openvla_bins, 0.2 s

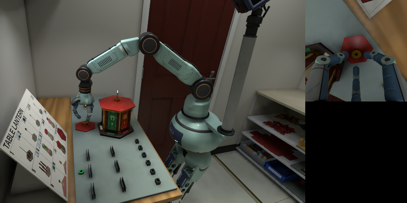R -371 84 1057, -13 91 40, -63 -39 67, 44, tips 0 -30 147, 26 15 146, -26 15 146. Base. Camera 626, 13 -91 -40

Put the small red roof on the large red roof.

128 130 129 128 128 128 80 128 128 128 128 128 128 128 128 128 128 128 128
